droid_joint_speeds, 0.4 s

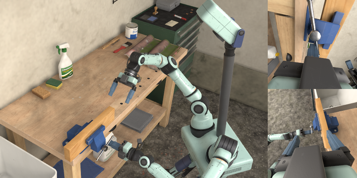R joints 31 28 87 68 -46 69 -9, 467 -80 287, 51 49 -71, 69 -72 -1, 94. L joints 47 85 91 105 41 -15 -55, 522 6 47, 70 -71 -2, 2 -1 100, 0. Torso joints 249. Camera 747 1140 1268, -23 -77 -59, -97 23 7

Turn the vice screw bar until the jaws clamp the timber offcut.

[-0.02, 0.01, -0.01, -0.01, -0.01, 0.00, 0.00, 0.00, 0.03, 0.10, -0.10, -0.07, -0.07, 0.13, -0.05, 1.00, 0.000]
